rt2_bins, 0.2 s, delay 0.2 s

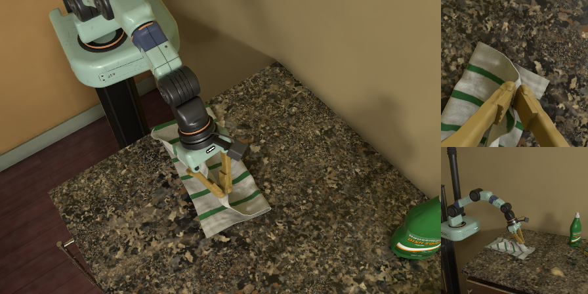R 528 64 82, 41 8 -91, 19 -98 0, 0. Camera 904 -92 827, -51 22 -83, 46 89 -5

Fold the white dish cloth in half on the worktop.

0 128 128 128 128 127 129 255
